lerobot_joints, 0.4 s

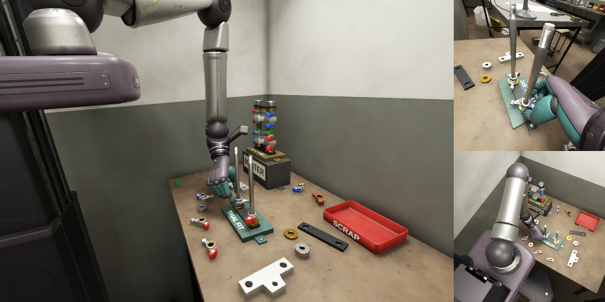R joints -21 83 3 99 122 -44 44, 369 -13 48, 33 -29 -90, -71 -70 -3, 11, tips 16 29 124, 16 64 126, 7 45 63, -10 43 56, -22 42 51. Torso joints 902. Base. Camera 165 -512 372, 33 89 -30, 93 -36 -6
{"j1.pos": -20.6, "j2.pos": 82.8, "j3.pos": 2.9, "j4.pos": 98.5, "j5.pos": 122.3, "j6.pos": -44.3, "j7.pos": 44.2, "grip.pos": 11, "thumb_x.pos": 15.8, "thumb_y.pos": 28.9, "thumb_z.pos": 124.4, "index_x.pos": 16.2, "index_y.pos": 64.0, "index_z.pos": 125.9, "middle_x.pos": 6.9, "middle_y.pos": 44.8, "middle_z.pos": 62.6, "ring_x.pos": -10.4, "ring_y.pos": 42.8, "ring_z.pos": 56.2, "little_x.pos": -22.0, "little_y.pos": 41.8, "little_z.pos": 51.2, "t1.pos": 901.8, "forward.pos": 0.0, "left.pos": 0.0, "turn_left.pos": 0.0}

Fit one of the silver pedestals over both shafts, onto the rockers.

{"j1.pos": -20.6, "j2.pos": 82.8, "j3.pos": 2.9, "j4.pos": 98.5, "j5.pos": 122.3, "j6.pos": -44.3, "j7.pos": 44.2, "grip.pos": 32, "thumb_x.pos": 15.7, "thumb_y.pos": 15.1, "thumb_z.pos": 124.5, "index_x.pos": 15.6, "index_y.pos": 78.3, "index_z.pos": 125.0, "middle_x.pos": 5.9, "middle_y.pos": 43.5, "middle_z.pos": 72.5, "ring_x.pos": -9.4, "ring_y.pos": 39.5, "ring_z.pos": 60.9, "little_x.pos": -22.0, "little_y.pos": 40.8, "little_z.pos": 54.5, "t1.pos": 901.8, "forward.pos": 0.0, "left.pos": 0.0, "turn_left.pos": 0.0}
